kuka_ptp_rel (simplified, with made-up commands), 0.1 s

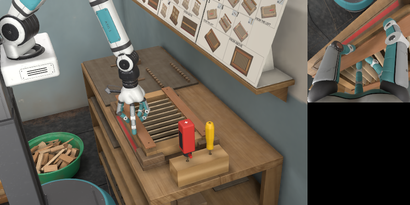R joints 34 39 123 1 18 -35, 405 -230 83, 0 1 -100, 100 1 0, 37, tips 0 -27 146, 89 -29 145, 14 22 145, -14 22 145, -91 -30 144. Torso joints 752. Base. Camera 105 -1463 882, 26 83 -50, 94 -34 -8

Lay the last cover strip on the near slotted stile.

GRIP(22.3)
SET_middle({middle_x 1.1, middle_y -0.1, middle_z 0.0})
SET_ring({ring_x -1.2, ring_y -0.1, ring_z 0.0})
SET_little({little_x 1.6, little_y 0.1, little_z 0.2})
